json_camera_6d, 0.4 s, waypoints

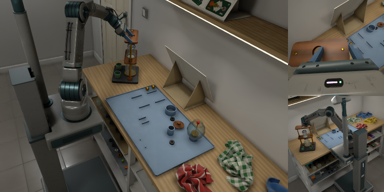R -87 -392 1555, 66 56 50, 0 67 -75, 83. Base. Camera 1024, 7 -78 -63
{"arm": {"position": [-0.087, -0.392, 1.555], "rotation": [0.754, -0.490, -0.438, -0.001, 0.666, -0.746], "gripper": 0.083}, "base": [0.000, 0.000, 0.000]}

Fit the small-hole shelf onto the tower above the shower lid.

{"arm": {"position": [-0.087, -0.387, 1.558], "rotation": [0.762, -0.480, -0.435, -0.004, 0.667, -0.745], "gripper": 0.074}, "base": [0.000, 0.000, 0.000]}
